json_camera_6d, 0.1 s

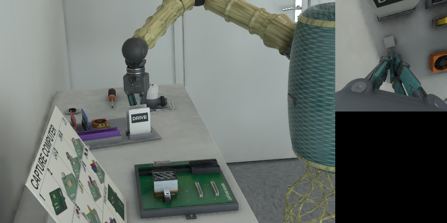R -103 10 1854, 4 95 32, -98 -3 20, 7. Camera 626, -3 -95 -31
{"arm": {"position": [-0.103, 0.010, 1.854], "rotation": [-0.200, 0.317, -0.927, -0.979, -0.030, 0.201], "gripper": 0.007}}

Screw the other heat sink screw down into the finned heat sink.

{"arm": {"position": [-0.105, -0.011, 1.845], "rotation": [-0.200, 0.316, -0.927, -0.979, -0.031, 0.201], "gripper": 0.000}}
